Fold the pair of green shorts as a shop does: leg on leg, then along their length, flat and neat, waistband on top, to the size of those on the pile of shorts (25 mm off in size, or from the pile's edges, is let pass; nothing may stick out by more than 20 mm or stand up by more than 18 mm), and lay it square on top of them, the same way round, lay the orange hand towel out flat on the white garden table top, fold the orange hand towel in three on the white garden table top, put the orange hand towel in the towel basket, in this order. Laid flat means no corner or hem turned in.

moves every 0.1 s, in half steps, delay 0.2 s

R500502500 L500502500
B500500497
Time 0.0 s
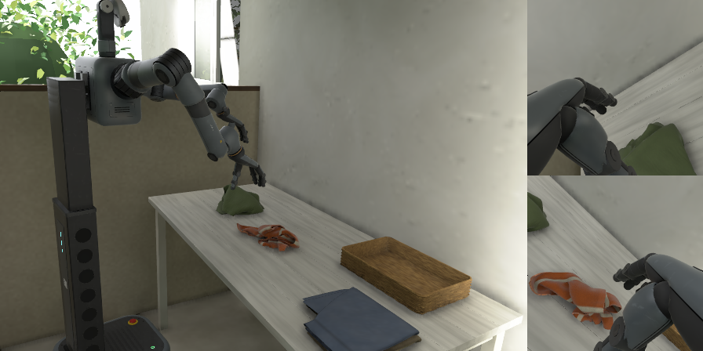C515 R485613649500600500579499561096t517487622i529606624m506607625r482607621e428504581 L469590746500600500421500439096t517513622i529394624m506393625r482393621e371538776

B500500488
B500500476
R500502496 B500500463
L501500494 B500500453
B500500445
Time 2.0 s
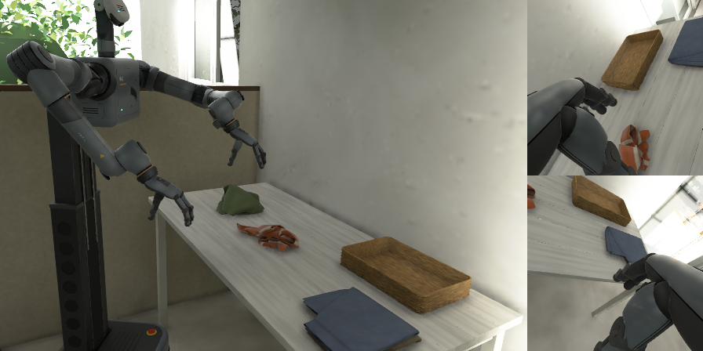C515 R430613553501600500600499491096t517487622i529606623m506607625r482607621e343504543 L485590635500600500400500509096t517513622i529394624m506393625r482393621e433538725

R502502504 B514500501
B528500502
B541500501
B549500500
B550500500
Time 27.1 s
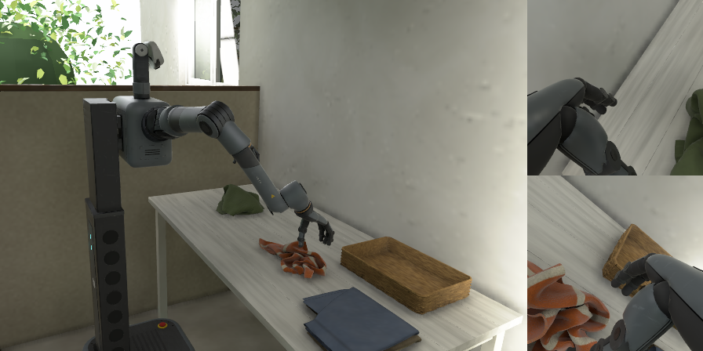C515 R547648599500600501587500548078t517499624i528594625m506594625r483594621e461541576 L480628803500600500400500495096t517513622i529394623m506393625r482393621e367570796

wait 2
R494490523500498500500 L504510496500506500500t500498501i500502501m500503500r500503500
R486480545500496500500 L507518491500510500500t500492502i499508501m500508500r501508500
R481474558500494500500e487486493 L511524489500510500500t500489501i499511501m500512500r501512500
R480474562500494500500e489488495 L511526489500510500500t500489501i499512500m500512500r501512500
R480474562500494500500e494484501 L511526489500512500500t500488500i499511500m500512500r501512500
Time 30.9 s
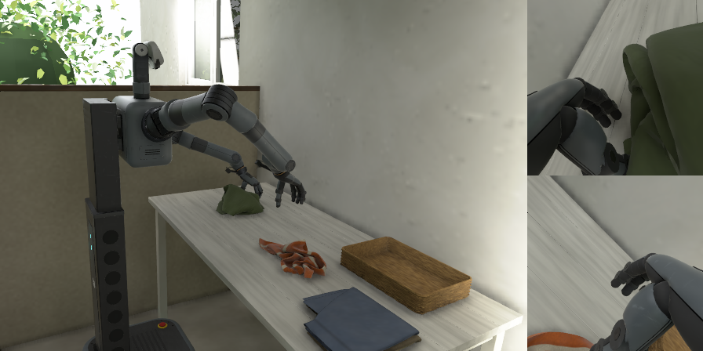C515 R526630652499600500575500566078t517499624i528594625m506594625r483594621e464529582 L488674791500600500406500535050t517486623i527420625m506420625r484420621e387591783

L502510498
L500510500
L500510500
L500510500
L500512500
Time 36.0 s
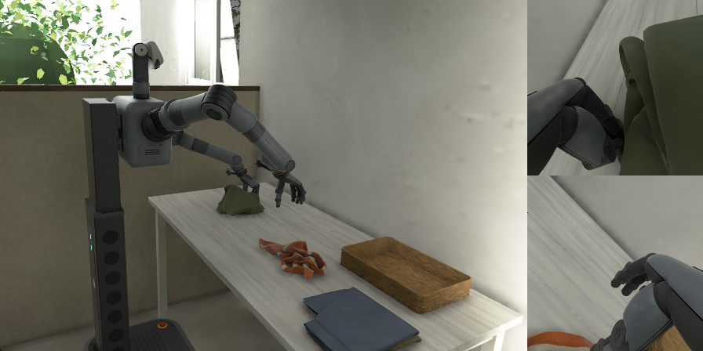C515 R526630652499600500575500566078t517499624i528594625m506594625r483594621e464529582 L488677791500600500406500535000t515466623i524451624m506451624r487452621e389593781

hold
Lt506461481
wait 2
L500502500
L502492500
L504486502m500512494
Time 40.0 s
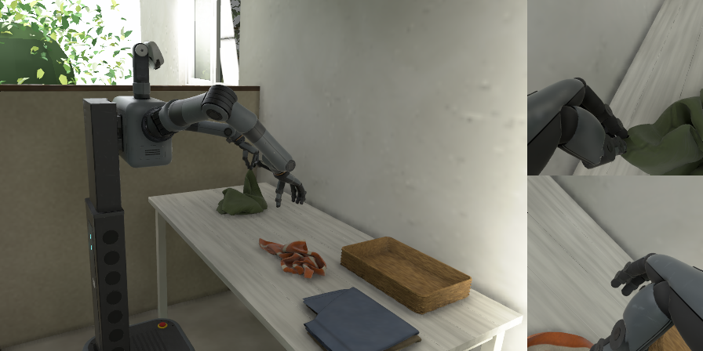C515 R527630652499600500575501566078t517499624i528594625m506594625r483594621e464530582 L487632799507600500401507514000t515465623i524451624m506451625r487452621e372574795

L475452492497490492500
L477452490497490492500
L477454490499490492500e466472505
L479454490499490490500
L479456488501490486500
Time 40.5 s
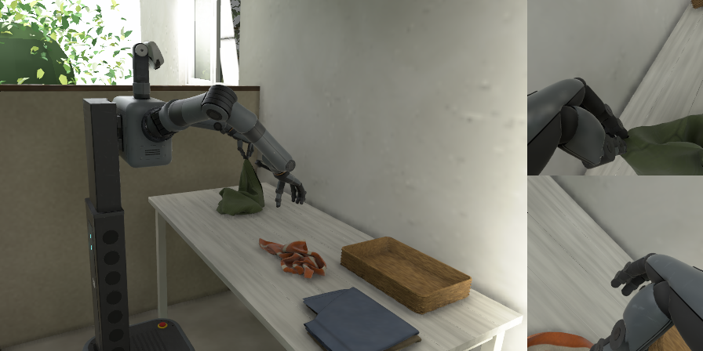C515 R527630652499600500575500566078t517499624i528594625m506594625r483594621e464530582 L481618797515599500401515504000t515465623i524451624m506451625r487452621e361569797

L479458486500490484500
L479460486500490484500
L479462486501490486500
L478464484501490486500
L478466484501490486500
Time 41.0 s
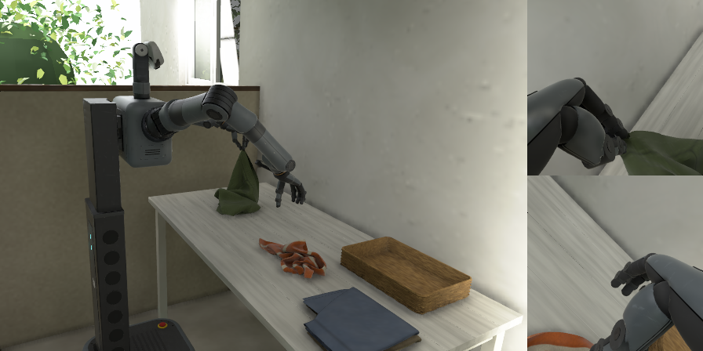C515 R527630652499600500575500566078t517499624i528594625m506594625r483594621e464529582 L476605794528596503404528495000t515465623i524451624m506451625r487452621e349563797

L478468484501492488500
L479470486501492488500
L483474486499492488500
L489486491
hold
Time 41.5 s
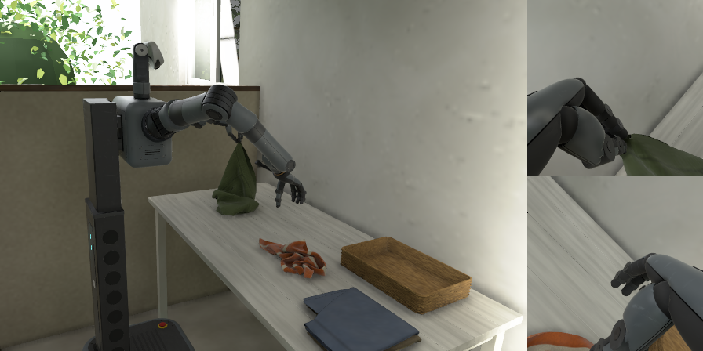C515 R527630652499600500575500566078t517499624i528594625m506594625r483594621e464529582 L470596790539592507409540487000t515465623i524451624m506451625r487452621e340561795

hold
hold
hold
L498500500
hold
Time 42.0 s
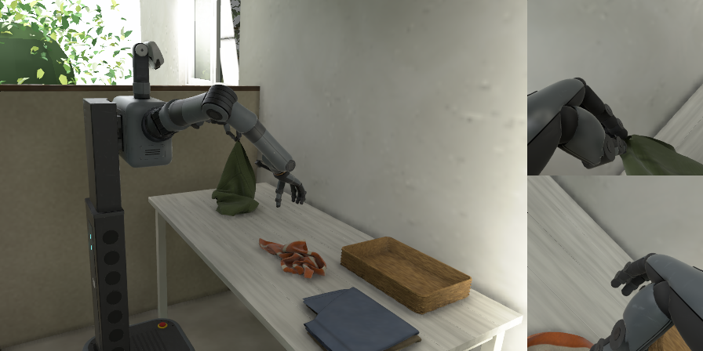C515 R527630652499600500575501566078t517499624i528594625m506594625r483594621e464529582 L469594789542591507411542485000t515465623i524451624m506451625r487452621e338561794

R500496500e500494500 L500494500e500490500
R500486500e500482500 L500484500e500480500
R500474500e500470500 L500472500e500470500
R498464500e500462500 L498464498e500462500
R498454498e496458496 L498454498e500456500
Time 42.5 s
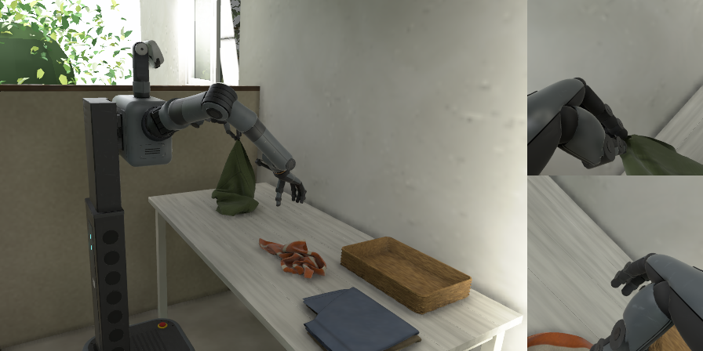C515 R527628652499600500575500566078t517499624i528594625m506594625r483594621e464528582 L469592789542591507411542485000t515465623i524451624m506451625r487452621e338559795

R500448498e493458495 L498448500e500452500
R500454500e498458498 L500454500e500454500
R500460500e500458500 L500456500e500456500
R500462500e500460500 L500458500e500458500
R500462500e500460500 L500462500e500458500
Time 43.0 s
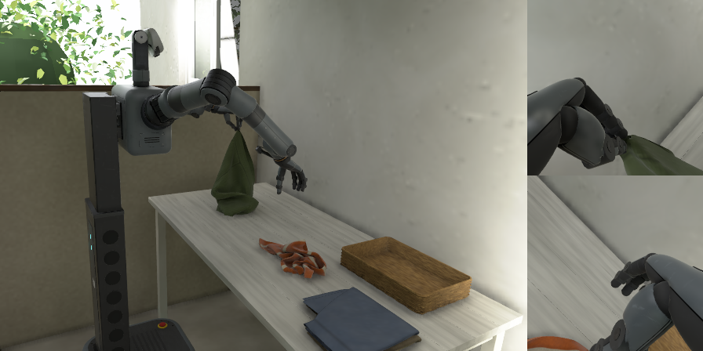C515 R527615652499600500575500566078t517499624i528594625m506594625r483594621e463517581 L469579789542591507411542485000t515465623i524451624m506451625r487452621e338547795

R498462500e500460500 L500462500e500460500
R498464500e502460502 L498462500e500462500
R500464498e500460500 L498462498e498460500
R500462498e500460500 L500460498e500458500
R500462500e500460500 L500460500e500460500
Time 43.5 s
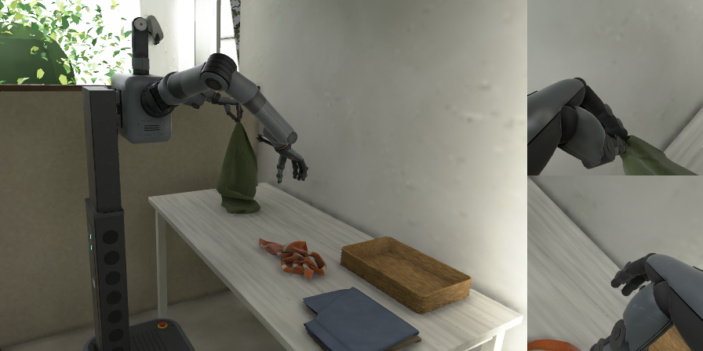C515 R527604652499600500575500566078t517499624i528594625m506594625r483594621e463505581 L469568789542591507411542485000t515465623i524451624m506451625r487452621e338535795

R498462500e500460500 L500462500e500462500
R498462500e500458500 L498460500e500460500
R500460500e500458500 L498458500e498458500
R500460500e500460500 L498458498e500456500
R500462498e500460500 L500462498e500458500
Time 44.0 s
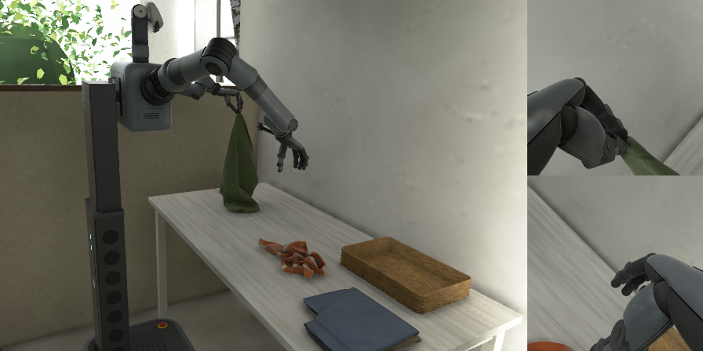C515 R526593652499600500575500566078t517499624i528594625m506594625r483594621e463494581 L469557789542591507411542485000t515465623i524451624m506451625r487452621e338524795

R498470498e504460504 L500468498e500464500
R500482500e507466507 L500478500e500476500
R500492500e504484504 Le500490500
hold
hold
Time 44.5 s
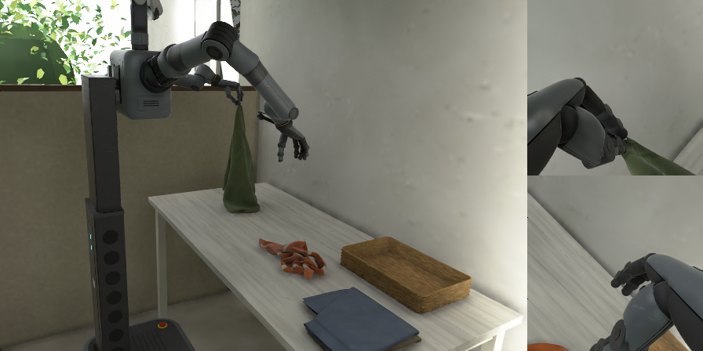C515 R527584652499600500575500566078t517499624i528594625m506594625r483594621e464483582 L469547789542591507411542485000t515465623i524451624m506451625r487452621e338514795

hold
hold
L498498498
hold
hold
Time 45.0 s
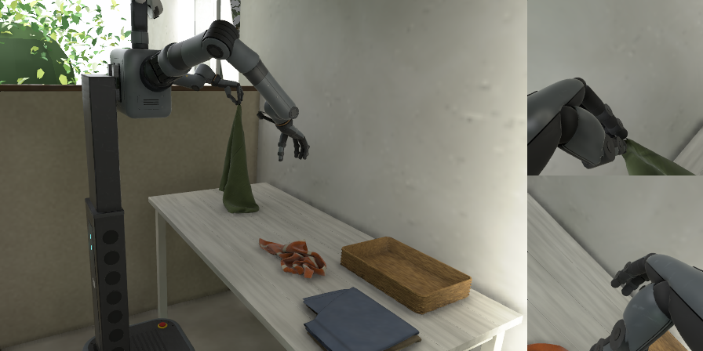C515 R527584652499600500575500566078t517499624i528594625m506594625r483594621e464483582 L469548789542591507411542485000t515465623i524451624m506451625r487452621e338514795

hold
hold
hold
hold
hold
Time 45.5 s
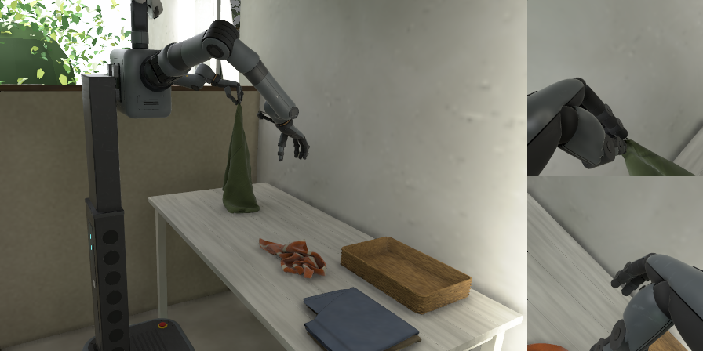C515 R527584652499600500575500566078t517499624i528594625m506594625r483594621e464483582 L469547789542591507411542485000t515465623i524451624m506451625r487452621e338514794

hold
hold
hold
hold
hold
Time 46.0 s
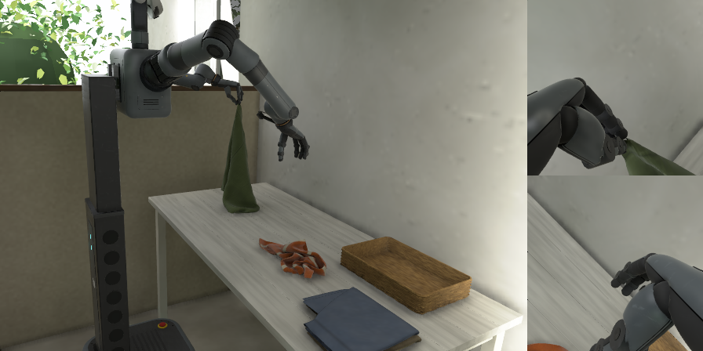C515 R527584652499600500575500566078t517499624i528594625m506594625r483594621e464483582 L469547789542591507411542485000t515465623i524451624m506451625r487452621e338514794

hold
hold
hold
hold
hold
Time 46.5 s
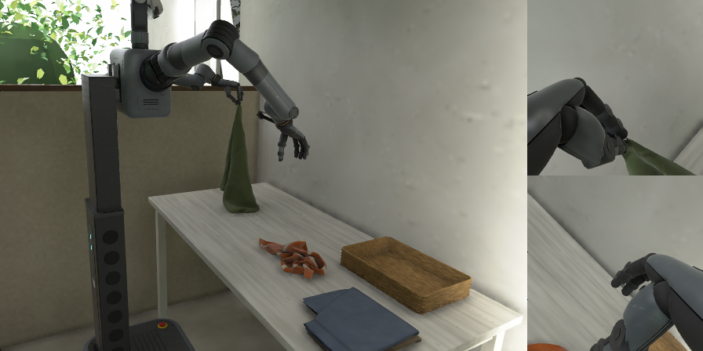C515 R527584652499600500575500566078t517499624i528594625m506594625r483594621e464483582 L469547789542591507411542485000t515465623i524451624m506451625r487452621e338514794

hold
hold
hold
hold
hold
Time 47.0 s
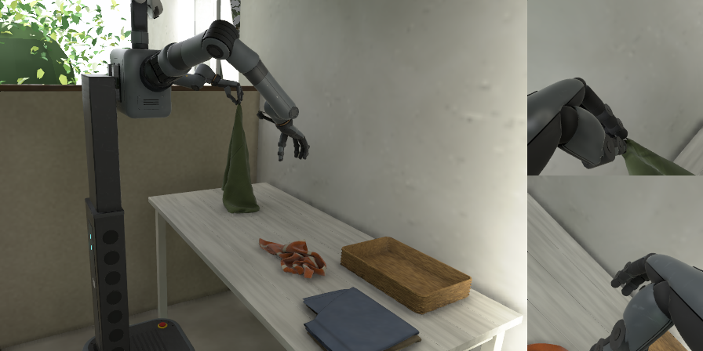C515 R527584652499600500575500566078t517499624i528594625m506594625r483594621e464483582 L469547789542591507411542485000t515465623i524451624m506451625r487452621e338514794

hold
hold
hold
hold
hold
